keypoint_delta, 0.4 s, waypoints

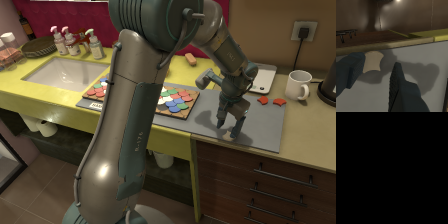R 116 624 603, -13 98 15, -68 -20 71, 44. Base. Camera 1500, -8 67 74, 99 12 0

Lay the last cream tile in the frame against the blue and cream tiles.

R509507495501500497499502495 B500500500
